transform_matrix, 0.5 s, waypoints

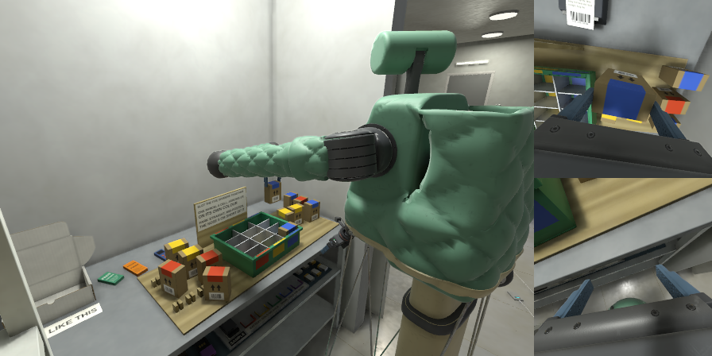R 382 -99 37, 57 0 -82, 0 -100 0, 110. L 830 -64 265, 1 0 -100, 8 -100 0, 94. Base. Camera -340 812 769, 78 -55 -31, -58 -81 -1
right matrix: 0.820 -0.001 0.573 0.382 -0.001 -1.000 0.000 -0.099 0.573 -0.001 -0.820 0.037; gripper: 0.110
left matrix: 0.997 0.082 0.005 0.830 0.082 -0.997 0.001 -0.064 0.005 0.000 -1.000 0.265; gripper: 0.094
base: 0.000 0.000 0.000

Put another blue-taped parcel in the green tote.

right matrix: 0.819 -0.001 0.573 0.382 0.000 -1.000 -0.001 -0.098 0.573 0.000 -0.819 0.037
left matrix: 0.977 0.215 0.004 0.749 0.215 -0.977 -0.001 0.099 0.004 0.002 -1.000 0.266; gripper: 0.088
